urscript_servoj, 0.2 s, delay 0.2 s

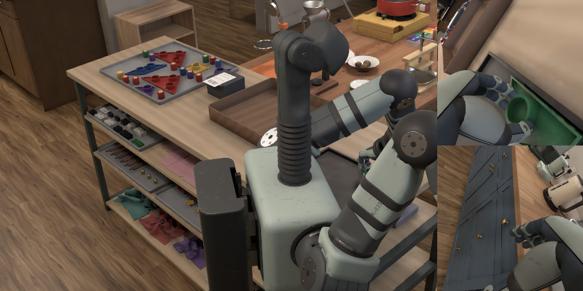R joints 158 -4 -49 126 -42 -5 -22, 433 -358 205, 0 0 -100, 100 0 0, 81, tips 13 -10 103, 18 89 104, 3 90 105, -11 90 102. L joints 124 -9 -28 113 10 -23 98, 391 433 39, 1 2 -100, 39 -92 -1, 31, tips 15 -22 104, 21 -67 106, 3 -64 105, -9 -34 56. Torso joints 736. Base. Camera -147 -893 1039, 5 85 -53, 99 -11 -9
servoj([2.7493, -0.0709, -0.8473, 2.1981, -0.7382, -0.0908, -0.3924]) # right
rq_move(0) # right
set_thumb([0.013, -0.010, 0.103]) # right
set_index([0.018, 0.089, 0.104]) # right
set_middle([0.003, 0.090, 0.105]) # right
set_ring([-0.011, 0.090, 0.102]) # right
servoj([2.1661, -0.1506, -0.4868, 1.9636, 0.1795, -0.4008, 1.7142]) # left
rq_move(157) # left
set_thumb([0.015, -0.022, 0.104]) # left
set_index([0.021, -0.067, 0.106]) # left
set_middle([0.003, -0.064, 0.105]) # left
set_ring([-0.009, -0.034, 0.056]) # left
set_torso([0.736])
set_base([0.000, 0.000, 0.0000])

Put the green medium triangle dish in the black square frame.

servoj([2.7487, -0.0700, -0.8474, 2.1972, -0.7382, -0.0908, -0.3926]) # right
servoj([2.1535, -0.1490, -0.4803, 1.9483, 0.1822, -0.4054, 1.7215]) # left
rq_move(203) # left
set_thumb([0.017, -0.046, 0.096]) # left
set_index([0.019, -0.053, 0.104]) # left
set_middle([0.004, -0.053, 0.101]) # left
